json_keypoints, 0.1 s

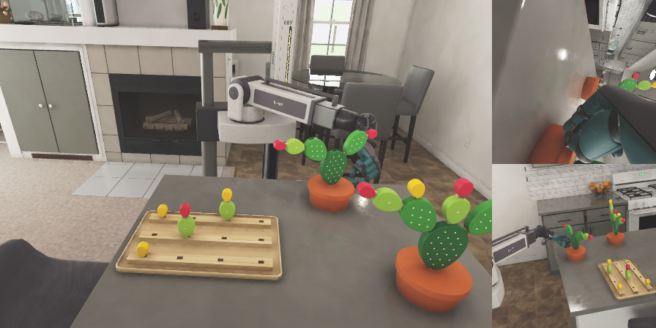R 626 257 50, 35 -78 -53, 90 43 -4, 0, tips 16 43 121, 24 54 121, 6 52 122, -8 30 70, -18 31 63. Base. Camera 1416 -187 507, -89 12 -43, 13 99 2
{"arm": {"points": [584.2, 350.3, 113.7, 616.6, 252.9, 50.8, 634.6, 261.5, 49.9], "thumb": [15.7, 42.7, 120.7], "index": [23.8, 53.5, 120.8], "middle": [6.4, 51.6, 122.4], "ring": [-7.8, 29.8, 70.2], "little": [-17.5, 30.7, 63.1]}, "base": [0.0, 0.0, 0.000]}

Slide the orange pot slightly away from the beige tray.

{"arm": {"points": [586.4, 342.4, 113.6, 618.2, 244.6, 50.9, 636.3, 253.1, 50.0], "thumb": [15.5, 44.6, 120.0], "index": [23.3, 52.6, 120.8], "middle": [6.0, 49.7, 122.0], "ring": [-8.8, 29.8, 69.9], "little": [-17.0, 31.1, 64.2]}, "base": [0.0, 0.1, 0.000]}
